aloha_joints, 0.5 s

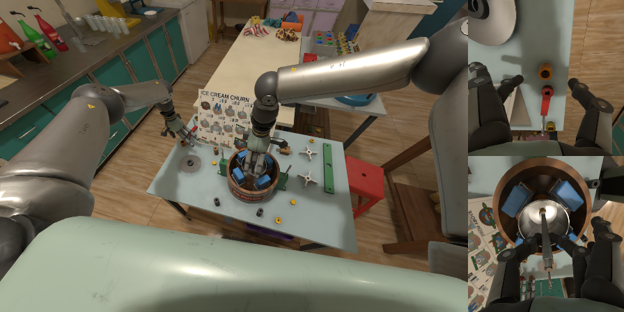R joints 108 11 -117 100 -63 17 5, 480 -24 208, -6 0 -100, -99 12 6, 5, tips 0 -13 144, 23 78 145, 0 10 146, -23 81 144. L joints 85 28 -126 42 -58 27 7, 652 393 63, -2 -4 -100, 26 96 -4, 75, tips 0 47 145, 23 -96 134, 0 -46 147, -23 -102 129. Torso joints 762. Base. Camera 127 12 736, 55 8 -83, 14 -99 0
[1.483, 0.495, -2.206, 0.732, -1.020, 0.466, 0.120, 0.60, 0.000, 0.047, 0.145, 0.023, -0.096, 0.134, 0.000, -0.046, 0.147, -0.023, -0.102, 0.129, 1.892, 0.193, -2.049, 1.754, -1.106, 0.294, 0.092, 0.04, 0.000, -0.013, 0.144, 0.023, 0.078, 0.145, 0.000, 0.010, 0.146, -0.023, 0.081, 0.144, 0.762, 0.000, 0.000, 0.000]

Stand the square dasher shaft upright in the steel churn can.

[1.483, 0.495, -2.206, 0.733, -1.020, 0.465, 0.120, 0.60, 0.000, 0.048, 0.145, 0.023, -0.101, 0.130, 0.000, -0.046, 0.147, -0.023, -0.102, 0.129, 1.873, 0.187, -2.058, 1.744, -1.097, 0.277, 0.088, 0.00, 0.000, 0.008, 0.133, 0.023, 0.079, 0.145, 0.000, -0.020, 0.127, -0.023, 0.081, 0.144, 0.762, 0.000, 0.000, 0.000]
